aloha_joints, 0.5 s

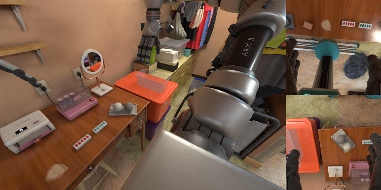R joints 15 133 -16 90 -49 93 79, 365 -558 424, 0 -1 -100, 0 100 -1, 126, tips 0 -75 145, 23 74 147, 0 74 147, -23 74 147. L joints 126 -3 -109 51 -49 98 -39, 546 -61 414, 0 0 -100, 0 -100 0, 126, tips 0 76 145, 23 -74 147, 0 -74 147, -23 -74 147. Torso joints 631. Base. Camera 97 -68 595, 43 -67 -60, -84 -54 0
[2.205, -0.051, -1.905, 0.898, -0.860, 1.711, -0.680, 1.00, 0.000, 0.076, 0.145, 0.023, -0.074, 0.147, 0.000, -0.074, 0.147, -0.023, -0.074, 0.147, 0.262, 2.324, -0.283, 1.569, -0.850, 1.624, 1.376, 1.00, 0.000, -0.075, 0.145, 0.023, 0.074, 0.147, 0.000, 0.074, 0.147, -0.023, 0.074, 0.147, 0.631, 0.000, 0.000, 0.000]

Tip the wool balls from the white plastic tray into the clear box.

[2.207, -0.052, -1.904, 0.900, -0.860, 1.711, -0.677, 1.00, 0.000, 0.076, 0.145, 0.023, -0.074, 0.147, 0.000, -0.074, 0.147, -0.023, -0.074, 0.147, 0.266, 2.323, -0.286, 1.569, -0.850, 1.625, 1.375, 1.00, 0.000, -0.075, 0.145, 0.023, 0.074, 0.147, 0.000, 0.074, 0.147, -0.023, 0.074, 0.147, 0.631, -0.004, -0.118, 0.137]
